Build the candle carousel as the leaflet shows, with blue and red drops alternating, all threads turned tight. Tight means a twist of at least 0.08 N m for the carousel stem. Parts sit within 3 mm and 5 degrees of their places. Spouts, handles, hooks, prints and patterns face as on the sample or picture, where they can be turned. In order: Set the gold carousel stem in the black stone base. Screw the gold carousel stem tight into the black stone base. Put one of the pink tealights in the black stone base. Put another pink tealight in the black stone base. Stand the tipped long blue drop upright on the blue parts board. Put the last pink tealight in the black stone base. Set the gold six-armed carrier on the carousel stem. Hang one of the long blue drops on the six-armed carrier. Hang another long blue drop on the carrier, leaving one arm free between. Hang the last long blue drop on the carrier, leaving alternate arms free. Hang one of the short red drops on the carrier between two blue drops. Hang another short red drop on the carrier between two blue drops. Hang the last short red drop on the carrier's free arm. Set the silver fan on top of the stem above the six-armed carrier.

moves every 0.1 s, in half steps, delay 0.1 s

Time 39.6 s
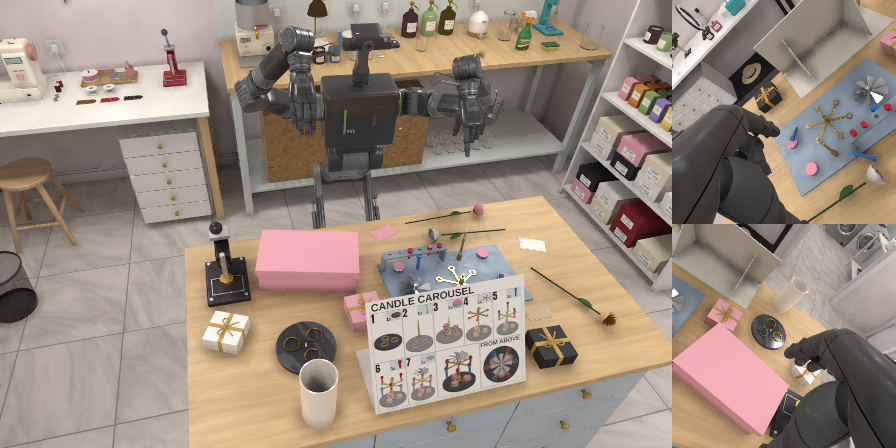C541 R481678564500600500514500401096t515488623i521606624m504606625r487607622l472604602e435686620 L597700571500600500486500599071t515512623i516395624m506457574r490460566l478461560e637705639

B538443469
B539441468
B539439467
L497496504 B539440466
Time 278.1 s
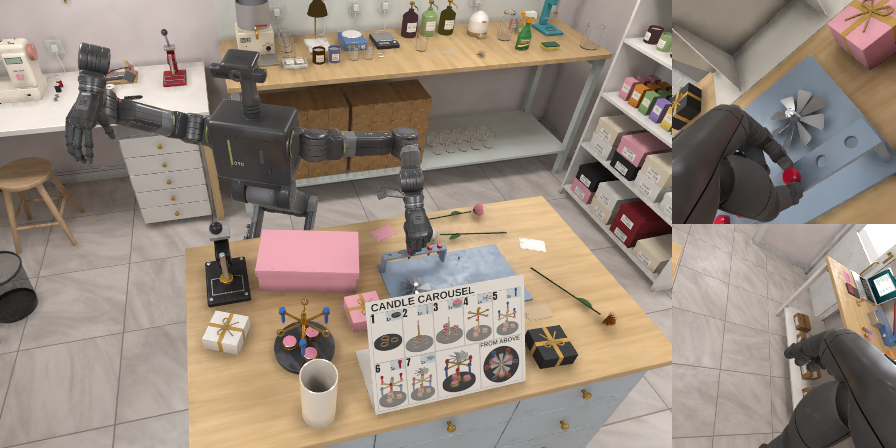C541 R348678528500600500479500402096t515488623i521606624m504606625r487607622l472604602e321686596 L566771530500600500477500597004t515467625i516439625m506457572r490459563l479461557e567736630

L497460499t501484495m500500497
L496448500m500500497r500500497
L490442498m500500497r500500497l500500498
L469438489
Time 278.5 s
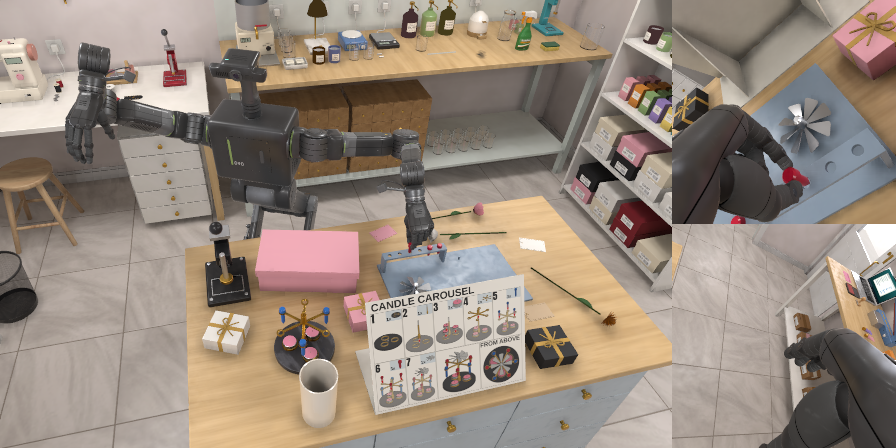C541 R348678528500600500479500402096t515488623i521606624m504606625r487607622l472604602e321686596 L565763530500600500477500597003t515466625i516440625m506456568r490460560l479461554e567736629

L447438476m500500497r500499497l500499498
L428444461
L416454451m500500497l500499499
L410462445
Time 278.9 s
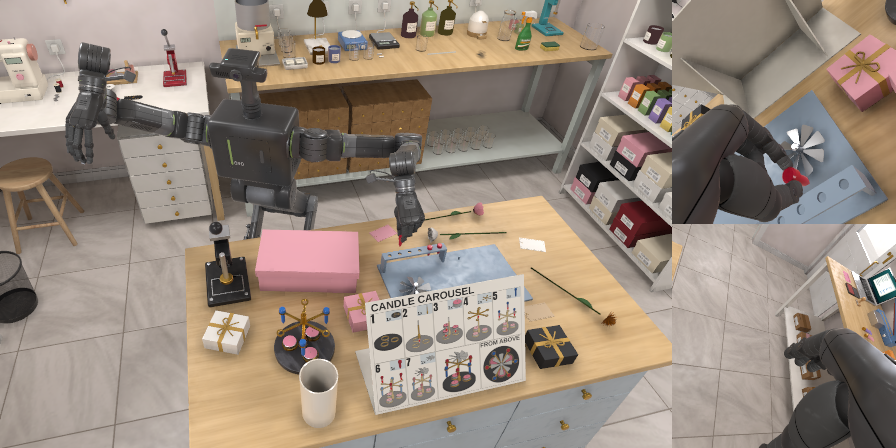C541 R348678528500600500479500402096t515488623i521606624m504606625r487607622l472604602e321686596 L554751524500600500477500597003t515466625i516440625m506456565r490459557l479460552e568733620

L408470444m500499498r499499499l500499499
L409474442
L408476440
L408478440
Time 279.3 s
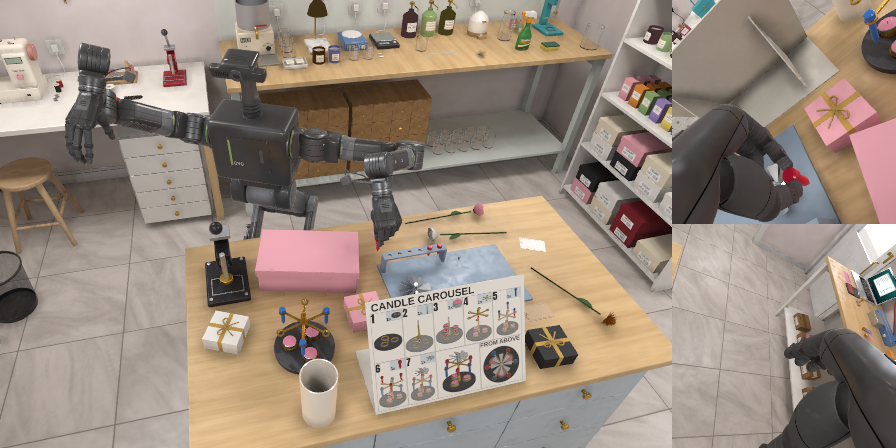C541 R348678527500600500479500402096t515488623i521606624m504606625r487607622l472604602e321686596 L535745512500600500477500597003t515466625i516440625m506455563r490458556l478459551e567729601

L408480440
Re500500500 L409482439e462476405
L409484439e454474409
L416484434e449476411
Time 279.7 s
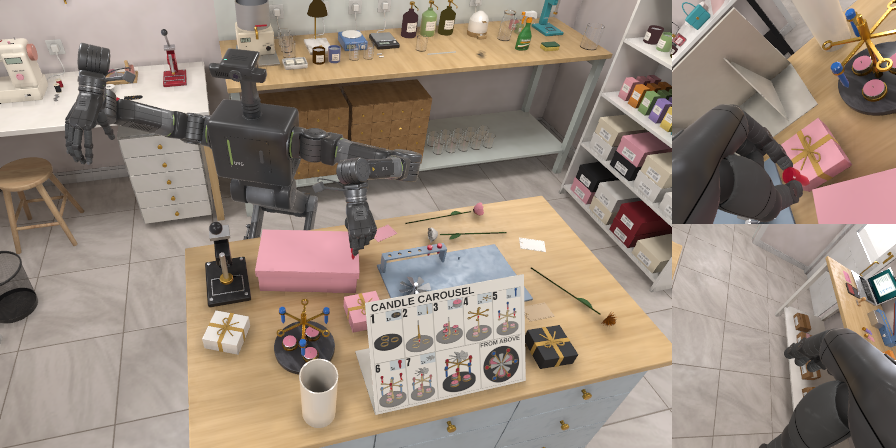C541 R348678527500600500479500402096t515488623i521606624m504606625r487607622l472604602e321686596 L516742499500600501477499597003t515466625i516440625m506455563r490458556l478459551e561724580

L421486426e442480415
L427488421e436476421
L430488417e430478422
L432488418
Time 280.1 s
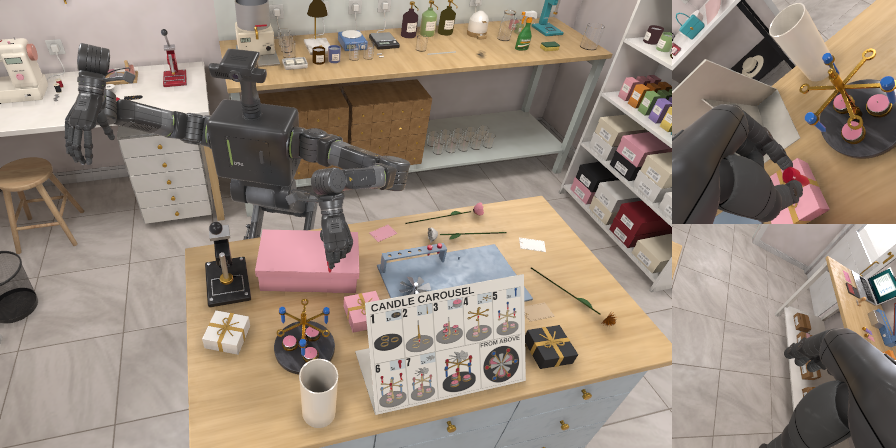C541 R348678527500600500479500402096t515488623i521606624m504606625r487607622l472604602e321686596 L500739483500600501477499597003t515466625i516440625m506455563r490458556l478459551e549719561

L432490418
L431494416
L434498417
L436502416
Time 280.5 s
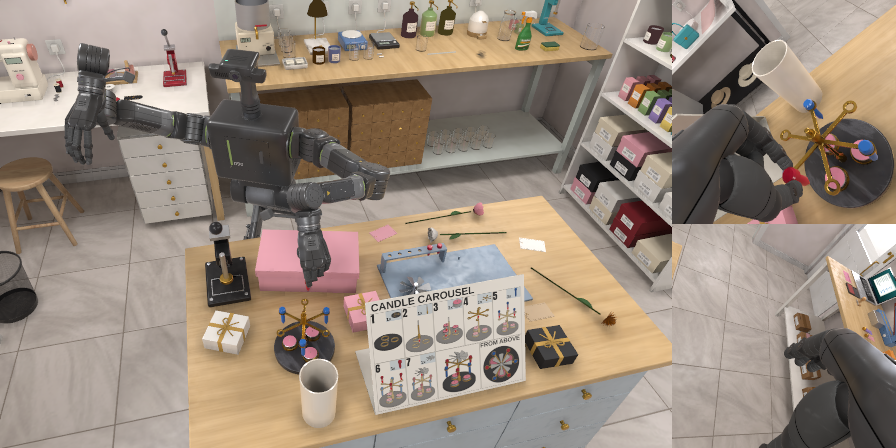C541 R348678527500600500479500402096t515488623i521606624m504606625r487607622l472604602e321686596 L486738465500600501477499597003t515466625i516440625m506455563r490458556l478459551e532716547

L437506413
L441518418e393492459
L450528427
L472534447
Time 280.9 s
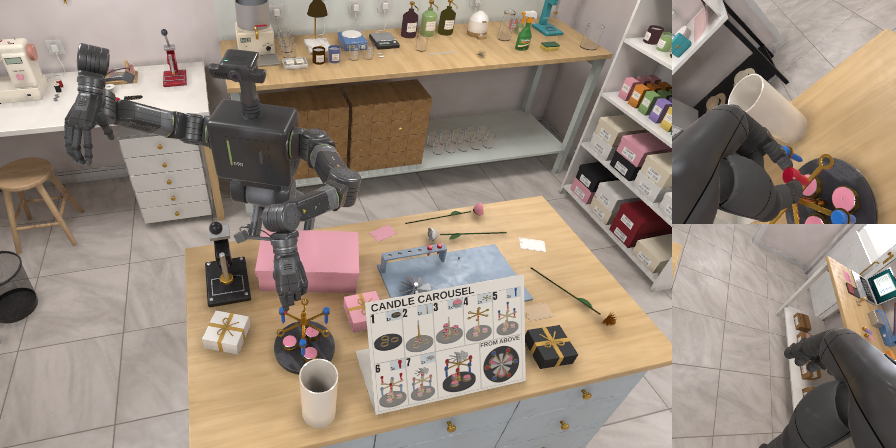C541 R348678527500600500479500402096t515488623i521606624m504606625r487607622l472604602e321686596 L473741447500600501477499597003t515466625i516440625m506455563r490458556l478459551e510714537

L489534470
L502520487
hold
hold
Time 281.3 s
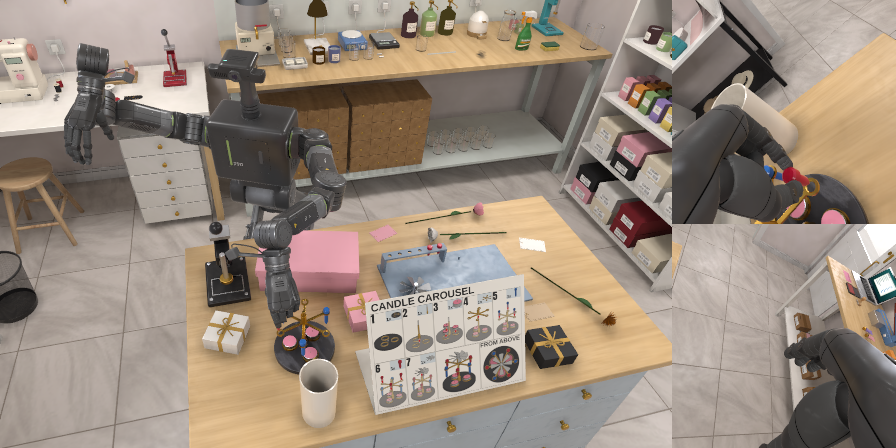C541 R348678527500600500479500402096t515488623i521606624m504606625r487607622l472604602e321686596 L470747441500600501477499597003t515466625i516440625m506455563r490458556l478459551e500716534

hold
hold
hold
L502498504
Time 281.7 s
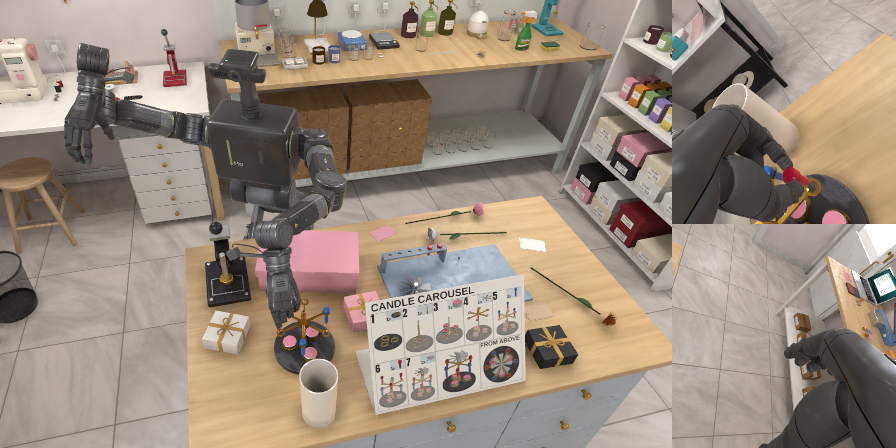C541 R348678527500600500479500402096t515488623i521606624m504606625r487607622l472604602e321686596 L470747441500600500477500597003t515466625i516440625m506455563r490458556l478459551e500716534

L505498504
L505498506
hold
hold
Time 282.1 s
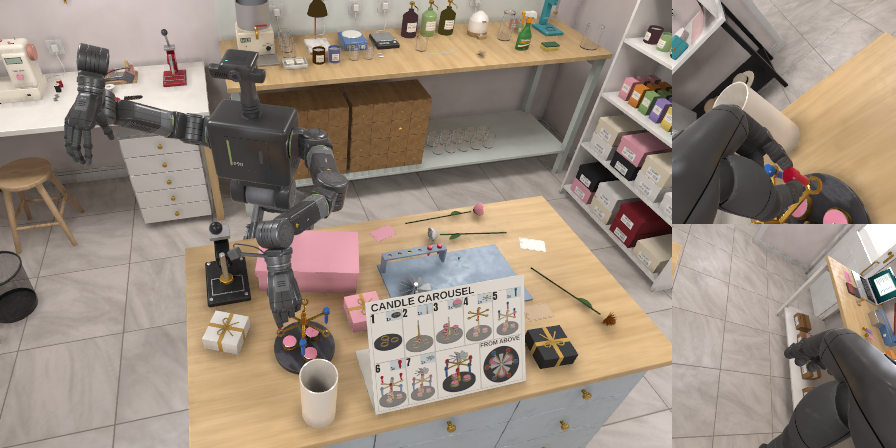C541 R348678527500600500479500402096t515488623i521606624m504606625r487607622l472604602e321686596 L471747442500600500477500597003t515466625i516440625m506455563r490458556l478459551e501716534

Lt500485495r500499500l500499500
hold
L499498503
L500500504497500499500
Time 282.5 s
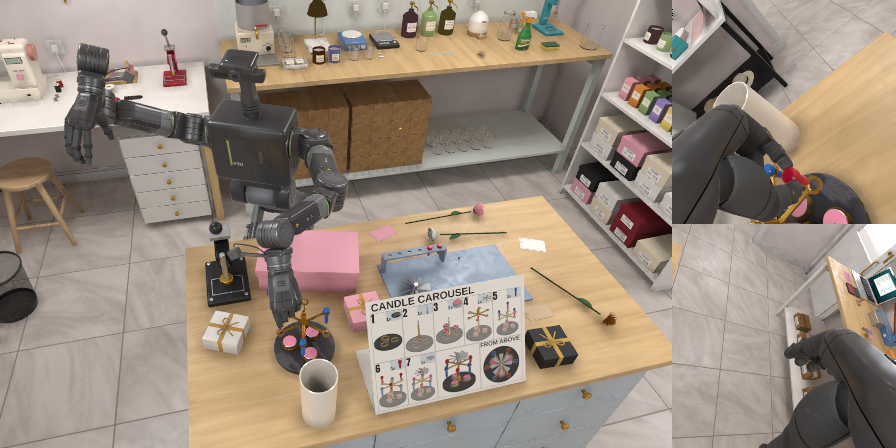C541 R348678527500600500479500402096t515488623i521606624m504606625r487607622l472604602e321686596 L470747442500600500477500597003t515466624i516440625m506455563r490457556l478458551e501717534

L500506504
L502512504
L503516501
L503518501
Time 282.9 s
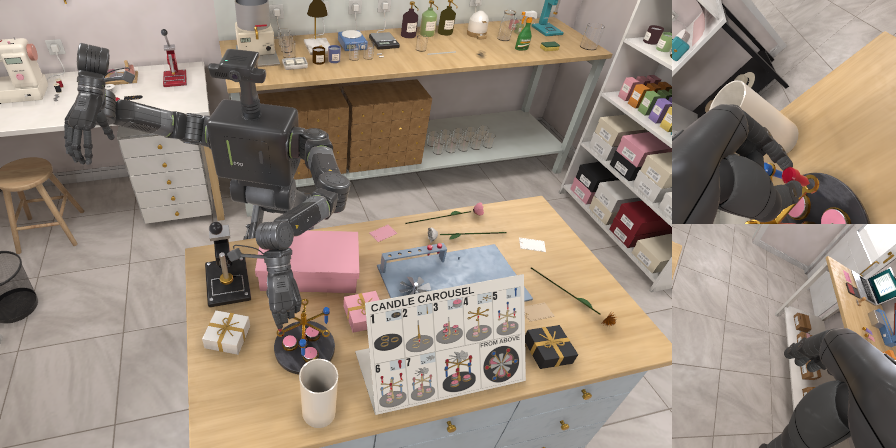C541 R348678527500600500479500402096t515488623i521606624m504606625r487607622l472604602e321686596 L470749442500600499477501597003t515466624i516440625m506455563r490457556l478458551e502718534

L502520504
L500522504
L499522503
L499518503
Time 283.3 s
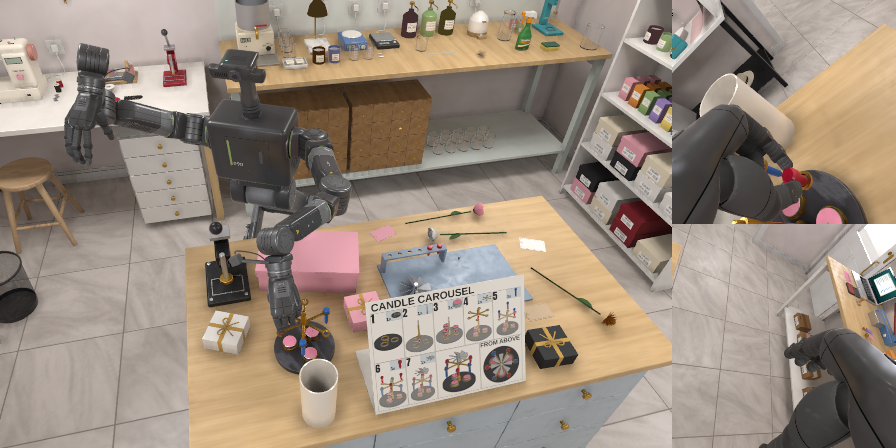C541 R348678527500600500479500402096t515488623i521606624m504606625r487607622l472604602e321686596 L470754442500600499477501597003t515466624i516440625m506455563r490457556l478458551e504720534

L498514505
L499512507
L499508507
hold
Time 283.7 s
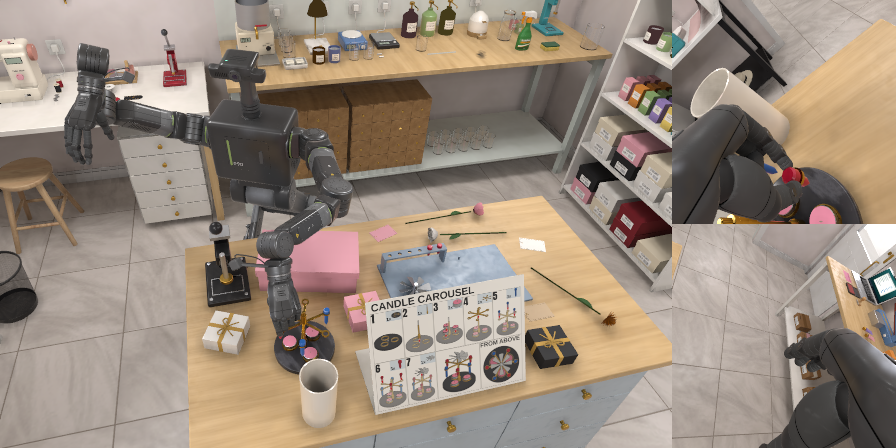C541 R348678527500600500479500402096t515488623i521606624m504606625r487607622l472604602e321686596 L470758443500600499477501597003t515466624i516440625m506455563r490457556l478458551e505722534

hold
hold
hold
L501498502499498498500t500491498i501508498
Lt500499500i500501500
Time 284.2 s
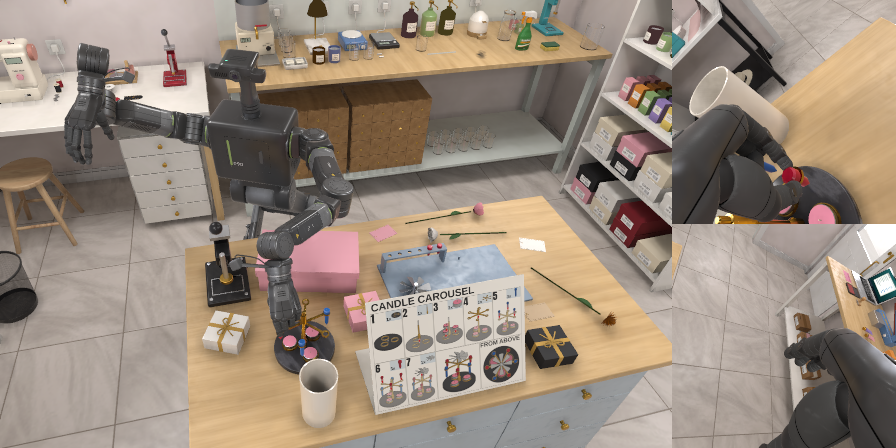C541 R348678527500600500479500402096t515488623i521606624m504606625r487607622l472604602e321686596 L470758443500600499477501597003t515466624i516440625m506455563r490457556l478458551e505723534

Lt500501500i500499500
Lt500502500i500499500
Lt500502499i500498499
Lt500502500i500498500
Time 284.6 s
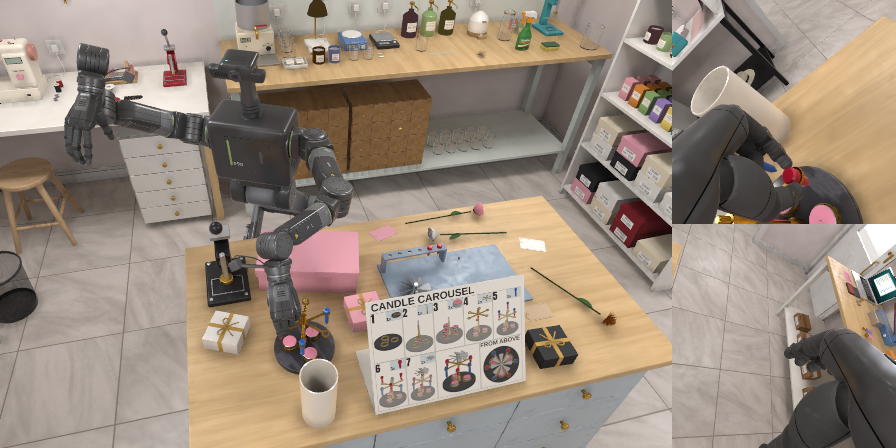C541 R348678527500600500479500402096t515488623i521606624m504606625r487607622l472604602e321686596 L470758443501600499476501597007t515468625i515437626m506455563r490457556l478458551e505723534

Lt500508500i500492500m500500502r500502502l500501501
L499496503t501513500i500487500m500501507r500501504l501502505
L499486503i500490500l500501503
L501476502t500507500m500500506r500501507l501502505
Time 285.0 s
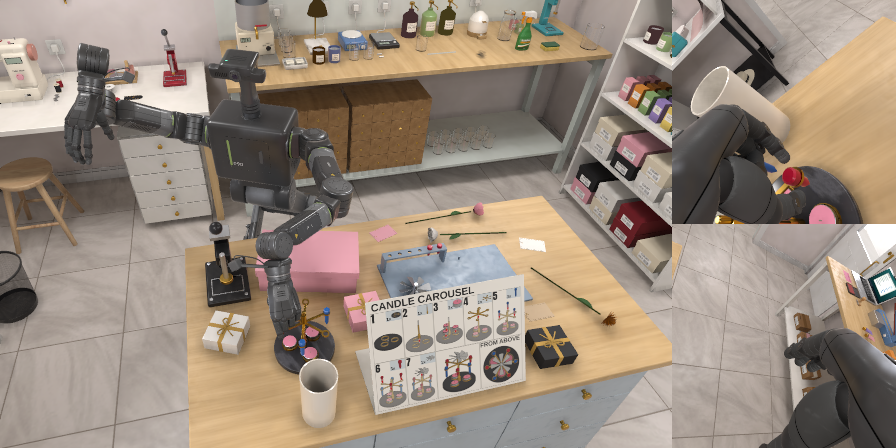C541 R348678527500600500479500402096t515488623i521606624m504606625r487607622l472604602e321686596 L470758443501600499476501597020t515477625i515428625m506456567r490459559l478460554e505722534

L502470504m500500505r500501505l501501504
L502468504m500500504r500501505
L507460510l500500502
L518450518e519474510
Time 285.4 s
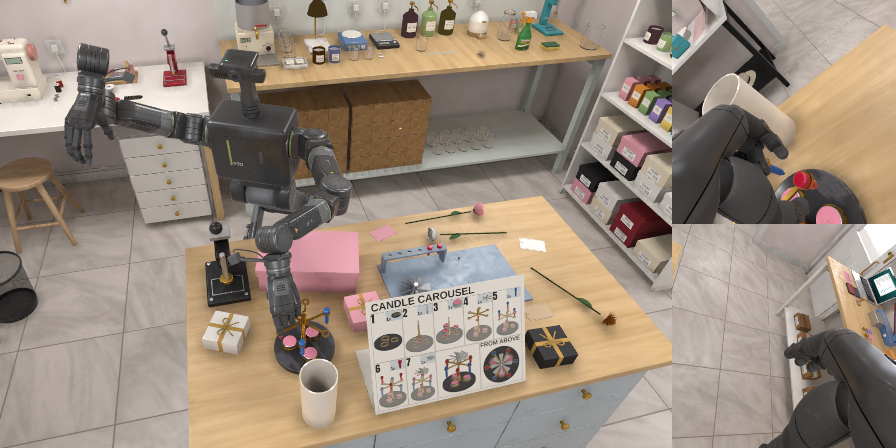C541 R348678527500600500479500402096t515488623i521606624m504606625r487607622l472604602e321686596 L470752443501600499476501597026t515482625i515425625m506456573r490460565l479461558e504720534

L544446536m500500501l500500501e553474520
L568452557e583484529
L584466569501500502500e599496538
L588482574e601506546
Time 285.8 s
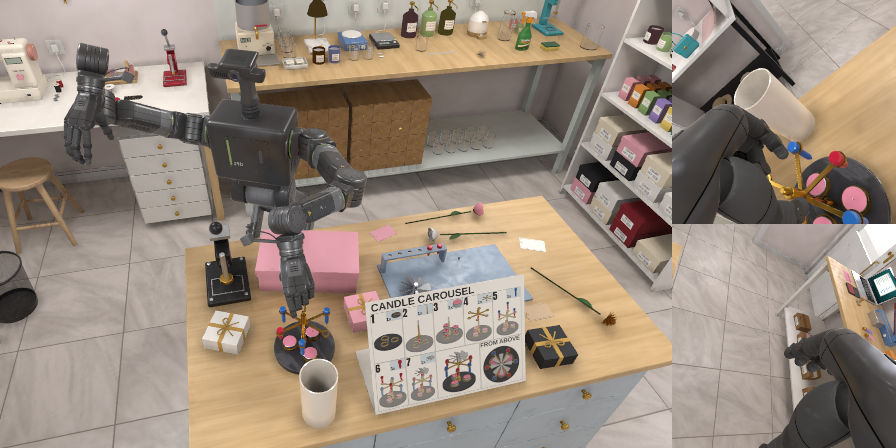C541 R348678527500600500479500402096t515488623i521606624m504606625r487607622l472604602e321686596 L480742451501600498476502597026t515482625i515425625m506456574r490460566l479461559e515716538

L591494574e598512553
L588500574e591514558
L586506574e585516564
L586510574e582518570
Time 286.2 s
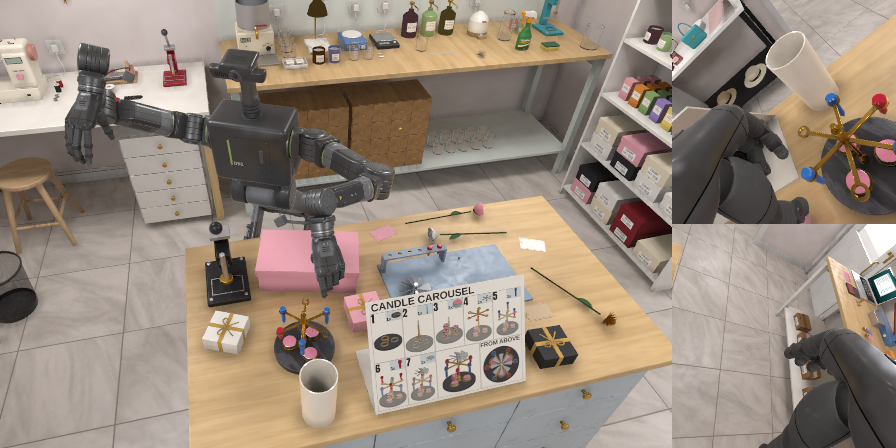C541 R348678527500600500479500402096t515488623i521606624m504606625r487607622l472604602e321686596 L499741466501600498476502597026t515482625i515425625m506456574r490460566l479461559e536718549

L589510575
L589512575
L585514573
L584518574
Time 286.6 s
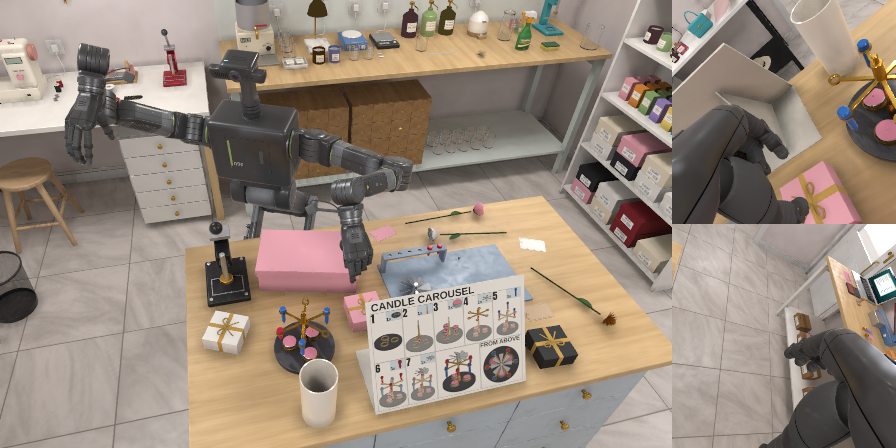C541 R348678527500600500479500402096t515488623i521606624m504606625r487607622l472604602e321686596 L518744481501600498476502597026t515482625i515425625m506456574r490460566l479461559e552722565

L584518574
L585516573
L585518573
L584520571503502501500
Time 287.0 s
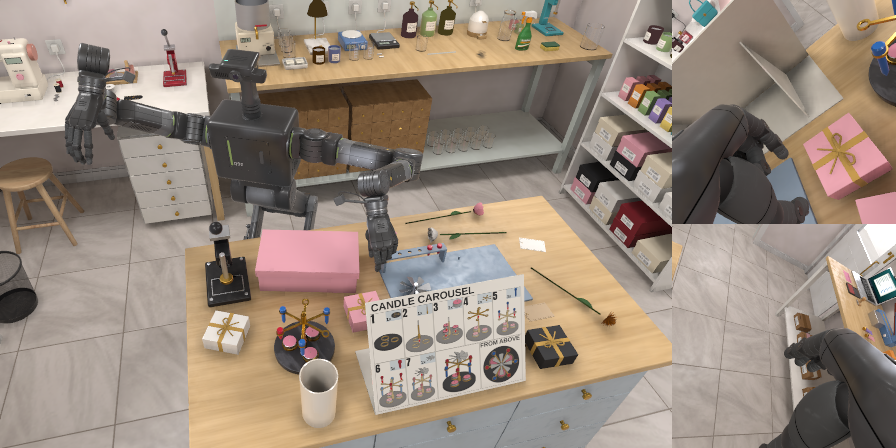C541 R348678527500600500479500402096t515488623i521606624m504606625r487607622l472604602e321686596 L536748496501600499476501597026t515482625i515425625m506456574r490460566l479461559e563726584

L584520574
L583520572
L584520571
L584522571e505520588
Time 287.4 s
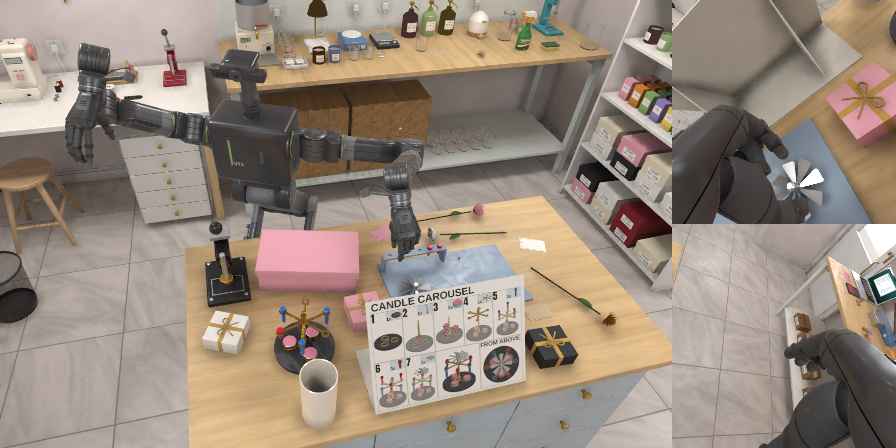C541 R348678527500600500479500402096t515488623i521606624m504606625r487607622l472604602e321686596 L554753511500600500477500597026t515482625i515425625m506456574r490460566l479461559e568729604

L584524571
L582528570
L578530567
L573532561
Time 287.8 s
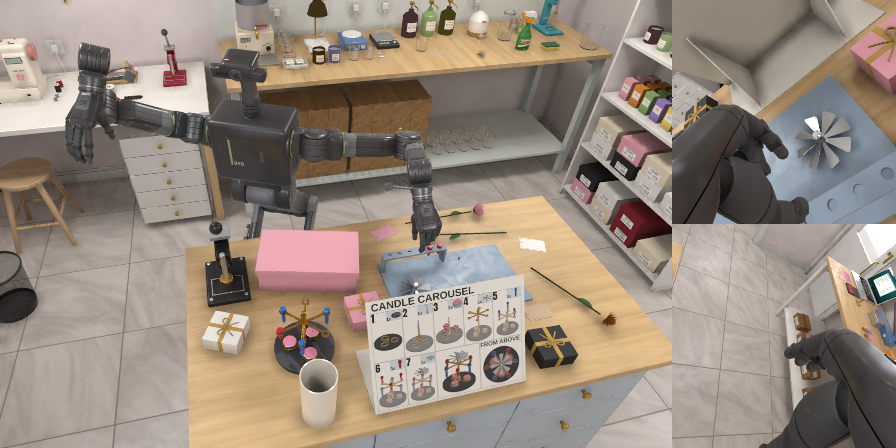C541 R348678527500600500479500402096t515488623i521606624m504606625r487607622l472604602e321686596 L572759526500600500477500597026t515482625i515425625m506456574r490460566l479461559e568733622

L555530546
L533526528e494514523
L514516513e497510511
hold
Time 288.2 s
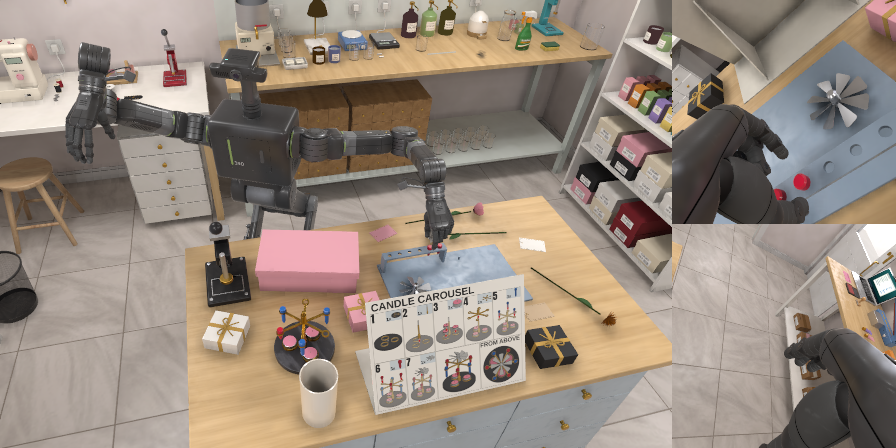C541 R348678528500600500479500402096t515488623i521606624m504606625r487607622l472604602e321686596 L582765535500600500477500597026t515482625i515425625m506456574r490460566l479461559e566735632

hold
hold
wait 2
L495498496
hold
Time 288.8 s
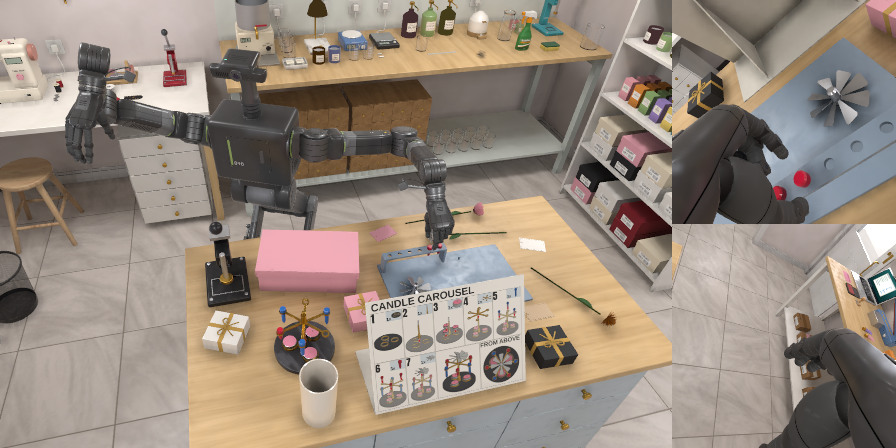C541 R348678528500600500479500402096t515488623i521606624m504606625r487607622l472604602e321686596 L582766535500600500477500597026t515482625i515425625m506456574r490460566l479461559e566736633

L494498497
hold
hold
hold
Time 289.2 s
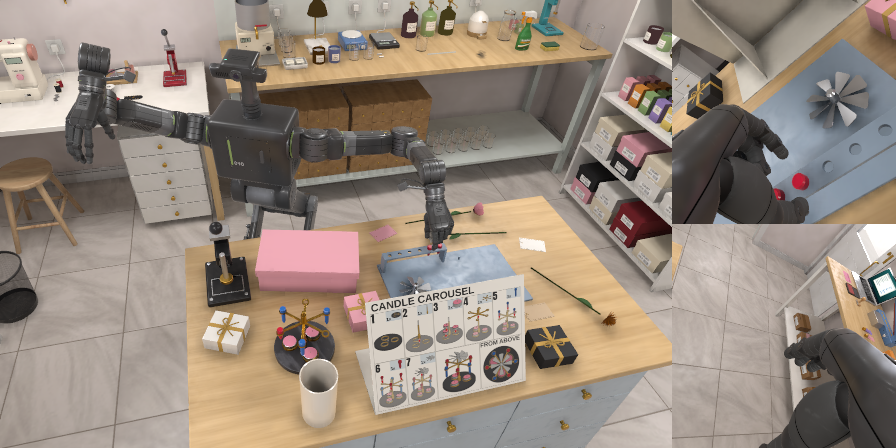C541 R348678528500600500479500402096t515488623i521606624m504606625r487607622l472604602e321686596 L582766534500600500477500597026t515482625i515425625m506456574r490460566l479461559e566736632

L500508500t500495500i499504500
L501520497t500494500
L499526498t500494500i500505500
L499522498t500495500i500505500
L498512501t500495500i500505500
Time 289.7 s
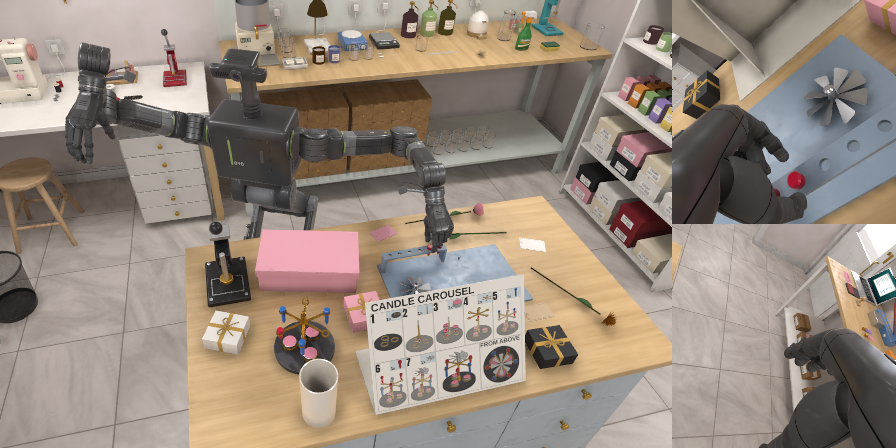C541 R348678528500600500479500402096t515488623i521606624m504606625r487607622l472604602e321686596 L582769534500600500477500597019t515477625i515428625m507456574r490460566l479461559e566736633

Lt500495500i500505500
Lt500495500i500505500
Lt500495500i500505500
Lt500500499i500505500
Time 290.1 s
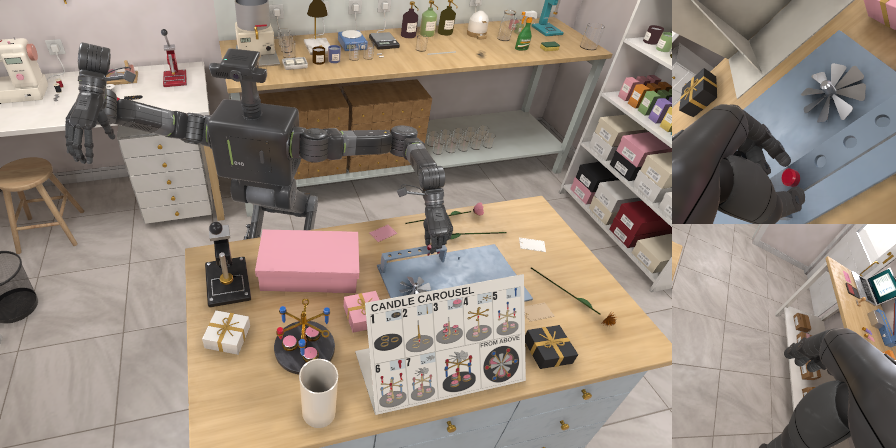C541 R348678528500600500479500402096t515488623i521606624m504606625r487607622l472604602e321686596 L582771534500600500477500597011t515472625i515434625m507456574r490460566l479461559e566736633

Li501506500
L499498498i501506500
Lt500501500i501506500
Li501506500
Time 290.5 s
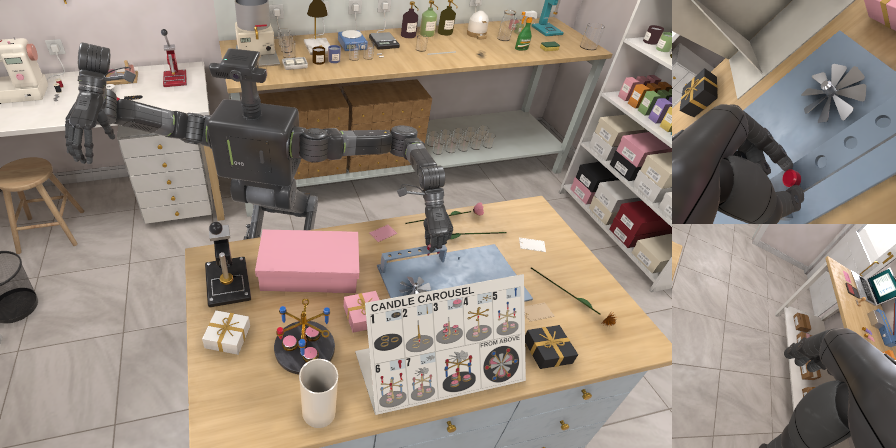C541 R348678528500600500479500402096t515488623i521606624m504606625r487607622l472604602e321686596 L582771534500600500477500597008t515471624i516440626m507456574r490460566l479461559e566736633

Lt501496499i501506498m500500499
Lt501490498i502511496m500500497r500500497l500500498
Lt501486496i502515493l501500497
L496498502t501488497m500500497r500500497
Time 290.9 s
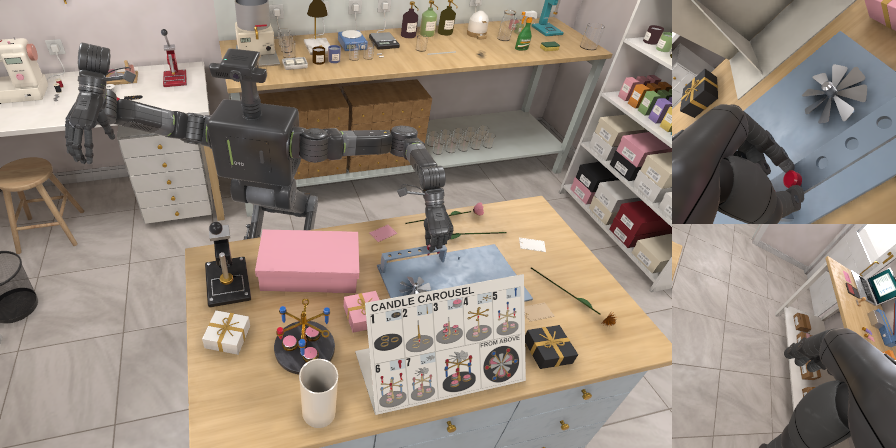C541 R348678527500600500479500402096t515488623i521606624m504606625r487607622l472604602e321686596 L582771534500600500477500597006t515470624i516442626m507456573r490460565l478461559e566736633

L496494502t501488497i503517494m500500497r500500497l501499497
L498478501m500500497r500500497
L497460499m500500497l500500498
L494448497t501488497i501512496m500500497r500500497l500500498
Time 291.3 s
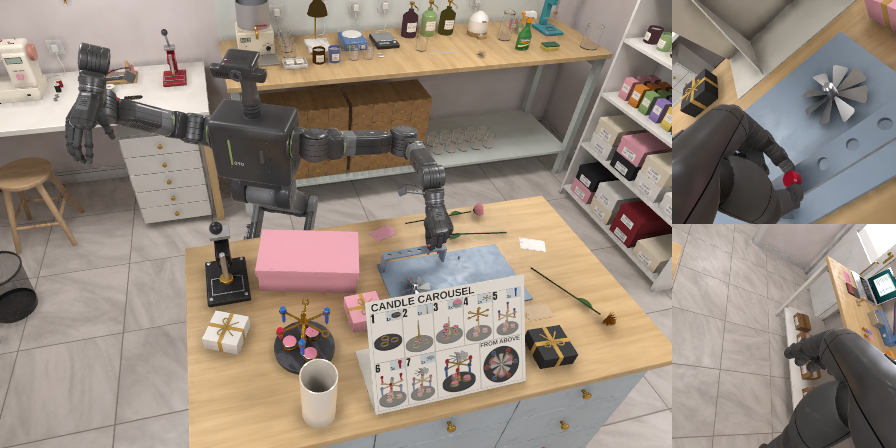C541 R348678527500600500479500402096t515488623i521606624m504606625r487607622l472604602e321686596 L582769534500600500477500597005t515470624i517443626m507456569r490460561l479460555e566735633

L485446490500502500500t501492498i500507497m500500497l500500498
L460452471500504500500t501494499i500506498m500500497r500499498l500499498e507496467
L436458450500506500500e510494445
L417464437502508499500r500498499e510488436
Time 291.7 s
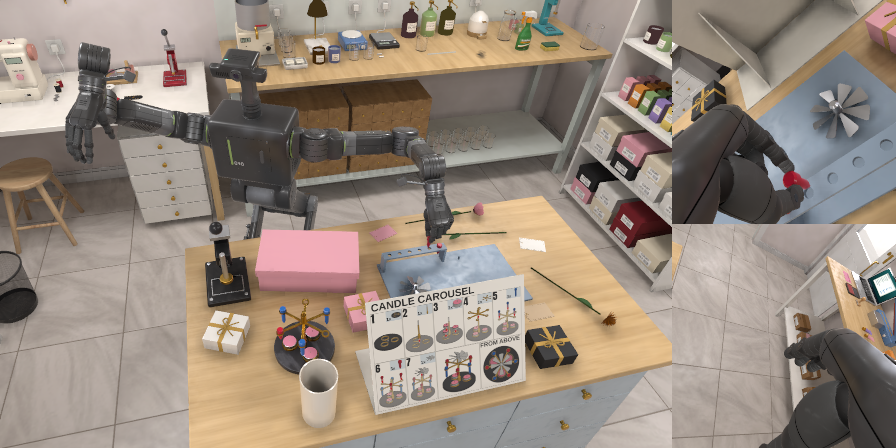C541 R348678528500600500479500402096t515488623i521606624m504606625r487607622l472604602e321686596 L579759532500600500478500598006t515470624i516443626m507456566r490460558l479460553e567734629

L410468432502508499500e508484428
L407472431500508500500e505486423
L408472433500510500500
L411474434500510500500
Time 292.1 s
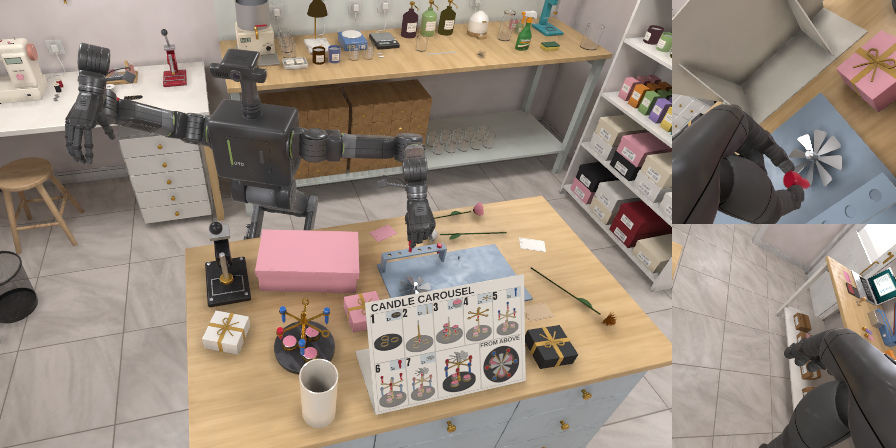C541 R348678527500600500479500402096t515488623i521606624m504606625r487607622l472604602e321686596 L561753518500600500484500599006t515471624i516443626m507456565r490458558l478459552e569731614

L411476434498508501500
L408476433498508501500
L410476432500508500500
L411478429500510500500
